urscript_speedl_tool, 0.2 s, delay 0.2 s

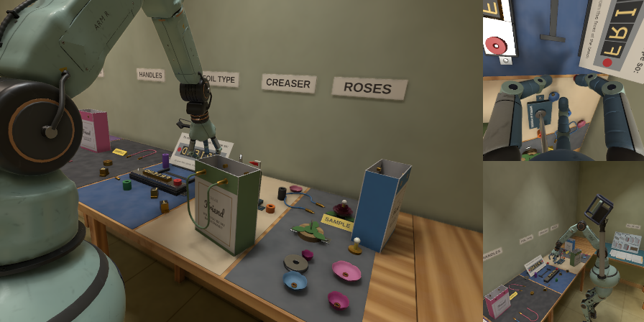R -112 275 891, 11 94 33, 80 -28 54, 42, tips 0 -29 146, 26 14 146, -25 14 147. Base. Camera 396, 2 31 95, 100 -5 0

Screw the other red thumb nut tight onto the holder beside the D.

speedl(in_tool([-0.027, 0.067, 0.027, 0.06, -0.05, -1.35]), a=5)
rq_move(179)
set_thumb([0.000, 0.000, 0.000])
set_index([0.000, 0.000, 0.000])
set_middle([0.000, 0.000, 0.000])
set_base([0.000, 0.000, 0.00])
